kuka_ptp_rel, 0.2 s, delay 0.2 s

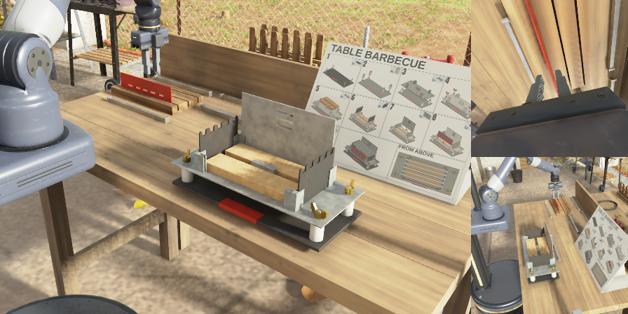R joints -18 51 69 1 59 -72, 573 174 120, 0 1 -100, 100 0 0, 26. Torso joints 533. Base. Camera -437 -985 582, 69 56 -45, 64 -77 2

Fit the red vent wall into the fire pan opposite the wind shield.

PTP_REL {A1 -0.28, A2 1.32, A3 0.29, A4 -0.57, A5 -1.26, A6 0.32}
GRIP(16.0)
